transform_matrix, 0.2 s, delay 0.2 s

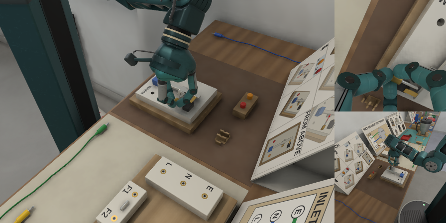R 313 -273 76, 0 -1 -100, 50 87 0, 4, tips 0 -5 151, 12 7 152, -11 7 152. Base. Camera 373 -803 586, -10 69 -71, 99 11 -4
matrix: -0.869 0.496 0.003 0.313 0.496 0.869 -0.005 -0.273 -0.005 -0.003 -1.000 0.076; gripper: 0.004; thumb: 0.000 -0.005 0.151; index: 0.012 0.007 0.152; middle: -0.011 0.007 0.152
base: 0.000 0.000 0.000

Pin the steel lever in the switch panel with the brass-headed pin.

matrix: -0.872 0.490 -0.006 0.301 0.490 0.872 -0.001 -0.258 0.005 -0.004 -1.000 0.057; gripper: 0.000; thumb: 0.000 0.002 0.147; index: -0.002 0.000 0.144; middle: 0.002 -0.002 0.144
